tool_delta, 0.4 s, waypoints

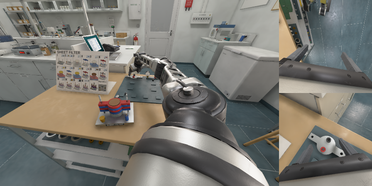R -49 348 783, -29 81 51, 82 -7 57, 86. L -429 41 -113, 0 100 0, -47 0 -88, 110. Base. Head -62 36. Camera 1212, 0 59 81, 100 0 0

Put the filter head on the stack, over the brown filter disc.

R486498528500501500500 L500500500 B500500500
